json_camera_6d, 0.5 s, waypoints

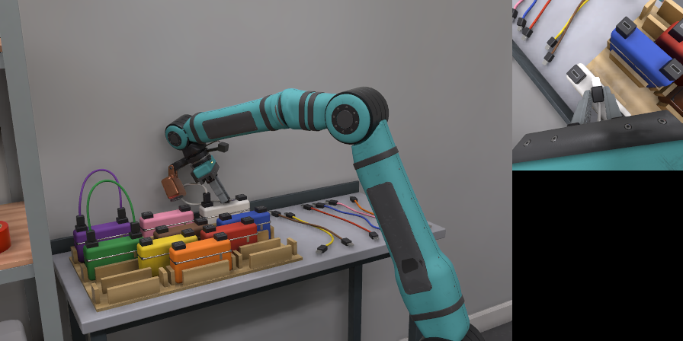R -95 78 1709, 50 84 20, -6 27 -96, 22. Base. Camera 645, -3 -96 -27
{"arm": {"position": [-0.095, 0.078, 1.709], "rotation": [0.862, -0.471, -0.188, -0.062, 0.270, -0.961], "gripper": 0.022}, "base": [0.000, 0.000, 0.000]}

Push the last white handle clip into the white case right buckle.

{"arm": {"position": [-0.095, 0.080, 1.710], "rotation": [0.858, -0.477, -0.189, -0.063, 0.268, -0.961], "gripper": 0.022}, "base": [0.000, 0.000, 0.000]}
